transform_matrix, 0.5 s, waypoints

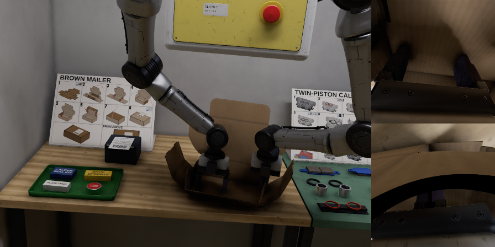R 316 -128 41, 15 -1 -99, -10 -100 0, 3. L 294 44 17, -13 1 -99, -11 -99 0, 80. Base. Camera -938 -28 664, 93 13 -33, 16 -99 6
right matrix: 0.984 -0.100 0.150 0.316 -0.099 -0.995 -0.013 -0.128 0.151 -0.003 -0.989 0.041; gripper: 0.003
left matrix: 0.985 -0.111 -0.129 0.294 -0.110 -0.994 0.014 0.044 -0.129 0.001 -0.992 0.017; gripper: 0.080
base: 0.000 0.000 0.000

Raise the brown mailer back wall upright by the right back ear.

right matrix: 0.988 -0.086 0.128 0.317 -0.086 -0.996 -0.008 -0.126 0.128 -0.003 -0.992 0.035; gripper: 0.004
left matrix: 0.798 -0.596 -0.091 0.285 -0.596 -0.802 0.033 0.054 -0.093 0.028 -0.995 0.062; gripper: 0.068
